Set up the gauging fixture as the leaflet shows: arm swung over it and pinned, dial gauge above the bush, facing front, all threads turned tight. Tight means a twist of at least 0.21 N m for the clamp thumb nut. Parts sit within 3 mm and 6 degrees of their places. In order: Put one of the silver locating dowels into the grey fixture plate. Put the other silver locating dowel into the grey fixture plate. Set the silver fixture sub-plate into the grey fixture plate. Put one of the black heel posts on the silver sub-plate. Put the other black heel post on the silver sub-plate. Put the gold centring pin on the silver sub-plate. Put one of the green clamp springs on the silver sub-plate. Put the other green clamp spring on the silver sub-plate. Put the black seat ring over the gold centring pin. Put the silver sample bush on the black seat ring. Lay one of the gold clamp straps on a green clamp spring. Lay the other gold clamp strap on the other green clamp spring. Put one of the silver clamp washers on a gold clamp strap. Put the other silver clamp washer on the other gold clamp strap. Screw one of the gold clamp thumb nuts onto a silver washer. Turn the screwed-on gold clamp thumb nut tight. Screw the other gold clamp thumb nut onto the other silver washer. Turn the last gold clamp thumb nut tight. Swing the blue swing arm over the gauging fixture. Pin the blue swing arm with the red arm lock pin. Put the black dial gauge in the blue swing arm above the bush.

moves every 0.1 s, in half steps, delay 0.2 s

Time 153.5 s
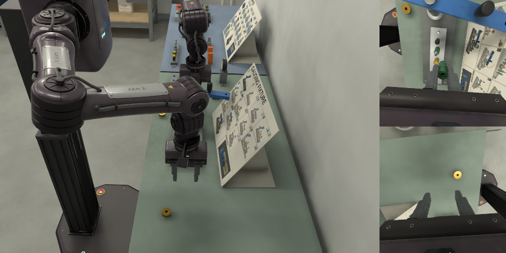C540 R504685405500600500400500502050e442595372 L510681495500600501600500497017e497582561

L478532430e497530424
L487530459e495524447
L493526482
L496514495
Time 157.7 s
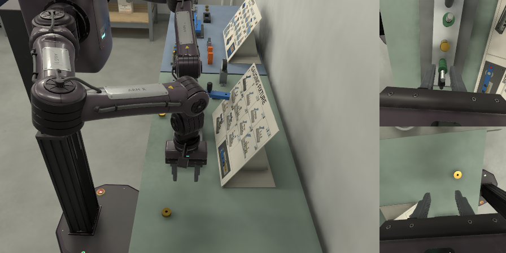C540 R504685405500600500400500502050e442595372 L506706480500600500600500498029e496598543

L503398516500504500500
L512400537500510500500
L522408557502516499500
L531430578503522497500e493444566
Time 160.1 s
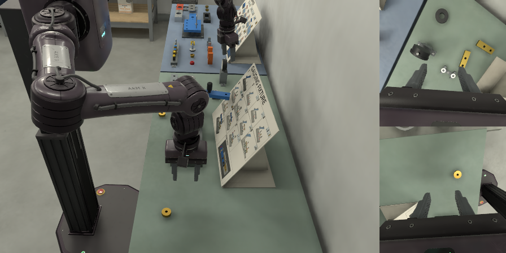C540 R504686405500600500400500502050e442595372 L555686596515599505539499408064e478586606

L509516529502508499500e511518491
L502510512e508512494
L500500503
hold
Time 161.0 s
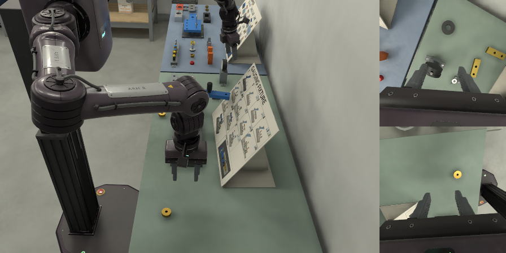C540 R504685405500600500400500502050e442595372 L559689603517598505532500405064e478590606

B521504500
B530506500
B535508500
B538508500
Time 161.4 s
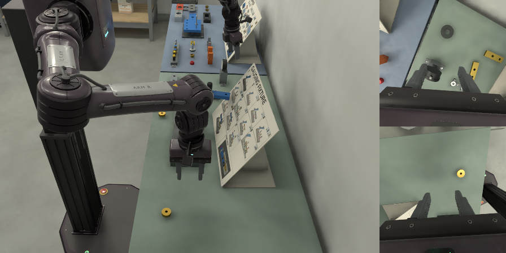C540 R511685406500600500400500502050e451595373 L566689604517598505532500405064e487590607

B537508500
B531507500
B523505500
B513503500
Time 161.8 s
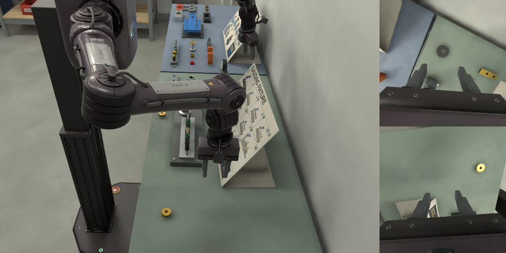C540 R529686410499600500400499502050e466595376 L583690608516599505532500405064e502590611

hold
hold
hold
hold
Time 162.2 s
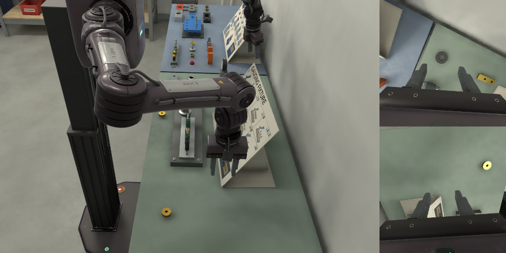C540 R531685411500600500400500502050e469595377 L585689609517598505532499405064e505590612

hold
hold
hold
hold
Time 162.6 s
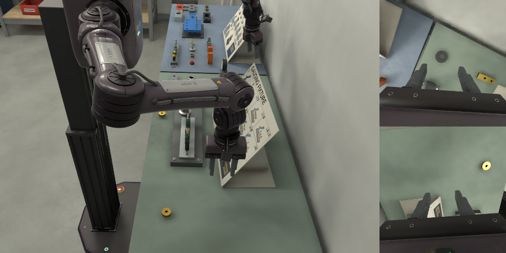C540 R531686411500600500400500502050e469595377 L586690608517598505532500405064e506590611

hold
hold
L496518498
L497542497
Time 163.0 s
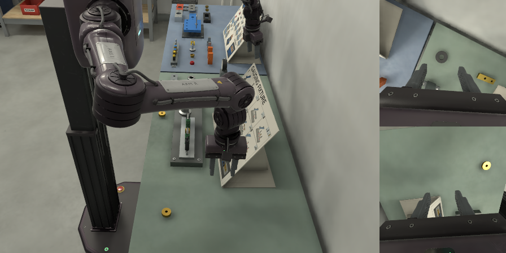C540 R531685410500600500400500502050e469595377 L585689608517598505532500405064e505590611

L496572498
L496590498
L494594499
L494584499
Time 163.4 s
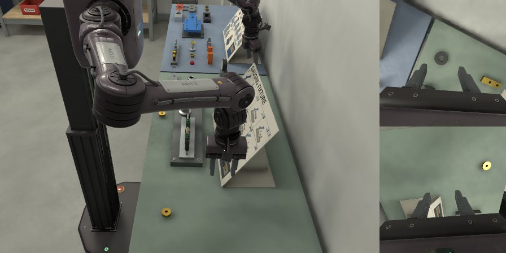C540 R531685411500600500400500502050e469595377 L585704608516599505532500405064e508598608

L494562499
L497538500
L497516500
hold
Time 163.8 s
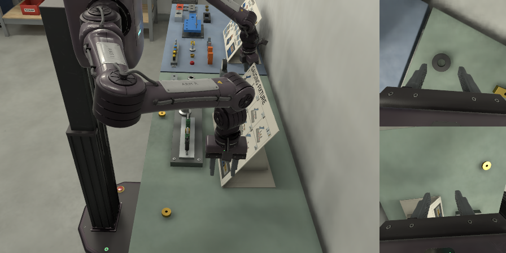C540 R531685411500600500400500502050e469595377 L585719608517598505532500405064e510607602

hold
hold
hold
L500514503
L502528506
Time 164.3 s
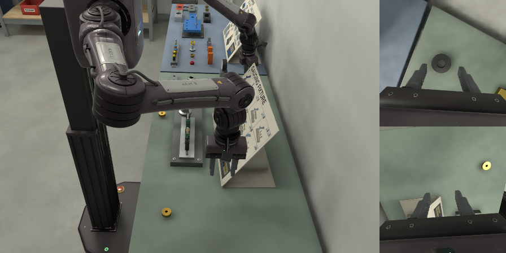C540 R531685410500600500400500502050e469595377 L585719608517598505532500405064e510608602

L499534506
L500528503502502499460
L497518503502502499460
L496506501500500500460
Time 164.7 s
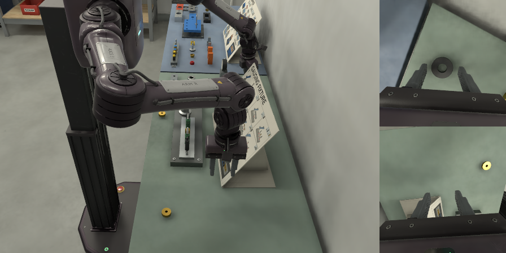C540 R531685410500600500400500502050e469595377 L586726609517598505532500405064e512614597

hold
L497498500
L497498500500500500460
L496498498500500500490
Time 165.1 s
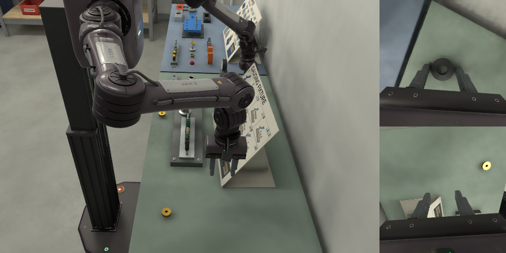C540 R531685410500600500400500502050e469595377 L586727609517598506532500405044e512615596

L494498499500500500490
L496498501500500500490
hold
hold
hold
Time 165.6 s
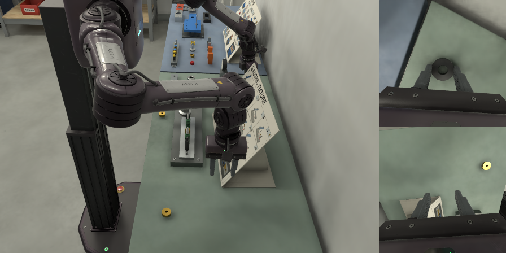C540 R531685410500600500400500502050e469595377 L586727609517598506532500405044e512615596

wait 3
L494498499
hold
L494498499
hold
hold
L496478501
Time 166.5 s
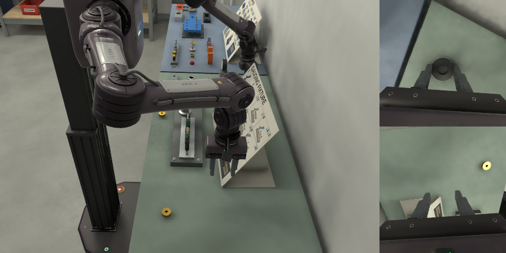C540 R531685410500600500400500502050e469595377 L586727609517598506532500405044e512615597

L494456499500498500500
L493426495500494500500
L487404487500490500500
L477390475498486501500e482426541
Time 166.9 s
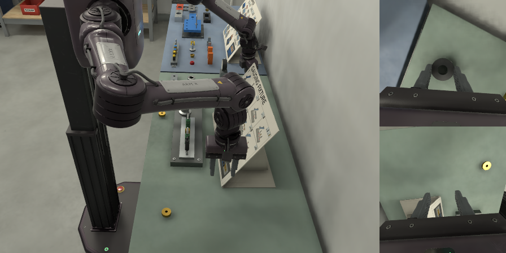C540 R531685410500600500400500502050e469595377 L586721609517598506533500406044e510608603

L467390460497484503500
L458402444500480503500
L450414430500476503500
L442432418498474504500
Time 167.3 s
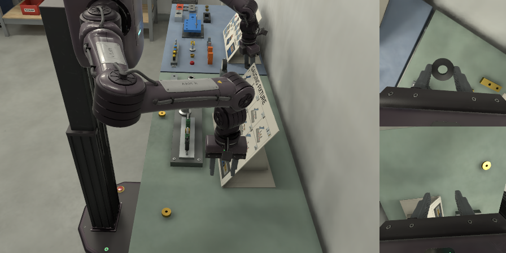C540 R531685411500600500400500502050e469595377 L581698602516599507543499410044e504593612

L434450409498474504500
L431466404500474503500
L429474403498474501500e514492486
L430480400498476501500e525490471
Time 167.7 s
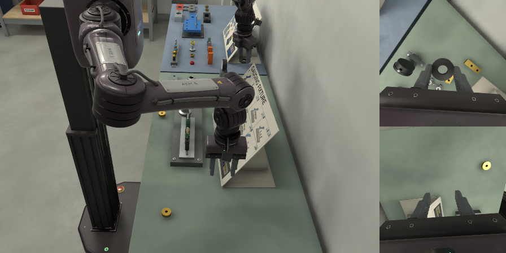C540 R531685410500600500400500502050e469595377 L568685583513599509559500420044e502589615

L428482398500476503500e535478458
L427482400500474503500e540466445
L430480400498474501500e540452438
L428484401500474500500e542462426
